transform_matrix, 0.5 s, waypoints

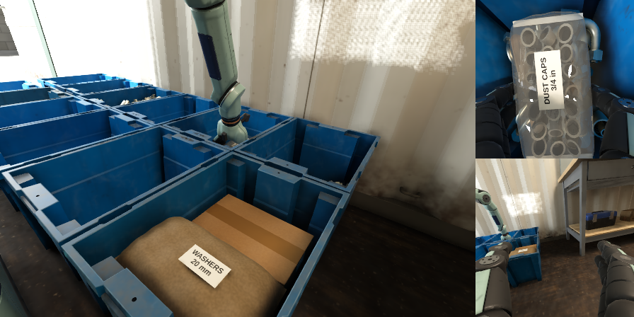R 635 -57 515, 17 98 -11, 96 -19 -19, 152, tips 0 -92 177, 15 90 178, -15 90 178. L 131 895 168, -15 36 -92, 99 0 -16, 114, tips 0 69 177, 15 -70 179, -15 -65 179. Camera 591 273 567, -52 72 -47, 80 60 4
right matrix: 0.204 0.964 0.170 0.635 0.078 -0.189 0.979 -0.057 0.976 -0.186 -0.113 0.515; gripper: 0.152; thumb: 0.000 -0.092 0.177; index: 0.015 0.090 0.178; middle: -0.015 0.090 0.178
left matrix: 0.058 0.987 -0.150 0.131 0.932 0.000 0.362 0.895 0.358 -0.161 -0.920 0.168; gripper: 0.114; thumb: 0.000 0.069 0.177; index: 0.015 -0.070 0.179; middle: -0.015 -0.065 0.179

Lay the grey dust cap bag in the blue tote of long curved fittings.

left matrix: 0.064 0.986 -0.153 0.131 0.933 -0.004 0.360 0.893 0.355 -0.165 -0.920 0.176; gripper: 0.152; thumb: 0.000 0.091 0.175; index: 0.015 -0.088 0.177; middle: -0.015 -0.090 0.177
